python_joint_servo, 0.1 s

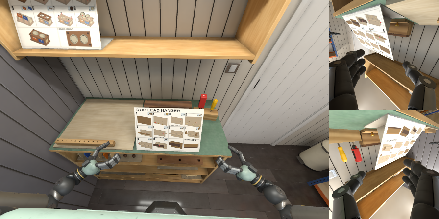R joints 28 69 -112 90 71 31 -21, 407 -314 1007, 73 68 0, -68 73 1, 90, tips 0 -55 145, 23 52 147, 0 53 147, -23 53 147. L joints 30 69 -115 92 72 29 -23, 402 305 1008, 74 -67 0, 67 74 0, 89, tips 0 54 145, 23 -53 147, 0 -53 147, -23 -53 147. Torso joints 917. Base. Head 2 47. Camera 132 3 1644, 68 3 -73, 4 -100 0
right.servo_j([0.494, 1.211, -1.954, 1.566, 1.239, 0.540, -0.358])
right.gripper.move(0.090)
right.move_thumb(0.000, -0.055, 0.145)
right.move_index(0.023, 0.052, 0.147)
right.move_middle(0.000, 0.053, 0.147)
right.move_ring(-0.023, 0.053, 0.147)
left.servo_j([0.528, 1.207, -2.014, 1.599, 1.255, 0.509, -0.393])
left.gripper.move(0.089)
left.move_thumb(0.000, 0.054, 0.145)
left.move_index(0.023, -0.053, 0.147)
left.move_middle(0.000, -0.053, 0.147)
left.move_ring(-0.023, -0.053, 0.147)
torso.move(0.917)
base.move(0.000, 0.000, 0.000)
head.move(0.040, 0.820)

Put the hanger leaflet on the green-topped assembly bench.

finish()
